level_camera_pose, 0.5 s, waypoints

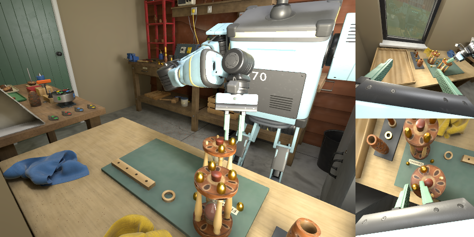R 157 270 479, -6 94 -35, -99 0 17, 26. L 638 85 345, -83 32 -46, -50 -3 87, 110. Base. Camera 1230, 0 40 91, 100 1 0
R539567370494594465401500517026 L659521336417532454450497587110 B500500500

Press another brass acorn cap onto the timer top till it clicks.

R539564369494594466401500517026 L659521337417532454450496587110
